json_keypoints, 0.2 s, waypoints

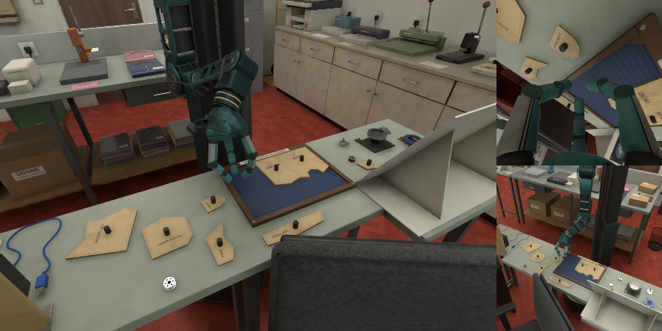R 302 234 77, 23 25 -94, -86 51 -7, 29, tips 0 -23 152, 20 11 152, -20 12 152. Base. Camera 750 432 463, -75 -28 -60, -33 94 -3
{"arm": {"points": [274.1, 204.7, 190.3, 322.6, 221.6, 79.1, 280.5, 246.8, 75.5], "thumb": [0.0, -22.8, 152.1], "index": [19.7, 11.4, 152.2], "middle": [-20.1, 11.6, 152.1]}, "base": [0.0, 0.0, 0.000]}

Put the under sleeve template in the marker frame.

{"arm": {"points": [326.4, 176.9, 189.1, 376.9, 184.0, 77.7, 340.6, 217.2, 74.3], "thumb": [0.0, -22.7, 152.1], "index": [19.8, 11.4, 152.2], "middle": [-20.2, 11.8, 152.1]}, "base": [-0.1, 0.0, 0.000]}
